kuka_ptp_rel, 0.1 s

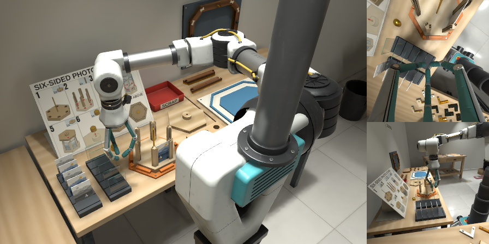R joints 80 25 -90 90 -99 86 68, 491 -4 154, -2 0 -100, -100 4 2, 13, tips 0 -13 199, 11 6 199, -11 6 199. Torso joints 457. Camera -220 324 937, 59 -49 -64, -62 -78 3

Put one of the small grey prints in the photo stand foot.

PTP_REL {A1 -0.44, A2 -3.80, A3 0.05, A4 -3.74, A5 -0.12, A6 -0.11, A7 0.04}
GRIP(13.1)
